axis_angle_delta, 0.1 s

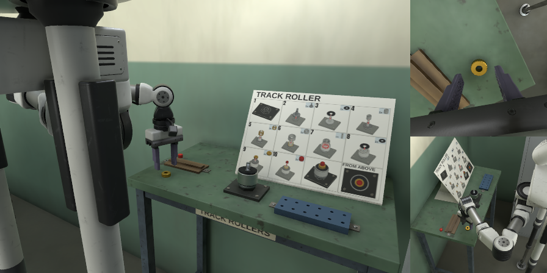R 564 107 43, 1 0 -100, -94 34 -1, 52. Base. Camera -85 -439 387, 82 50 -29, 52 -85 0

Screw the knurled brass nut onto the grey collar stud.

position: 0.0 -0.1 -0.1; rotation: 0.71 -0.69 0.10 0.2
base: 0.0 0.0 0.0
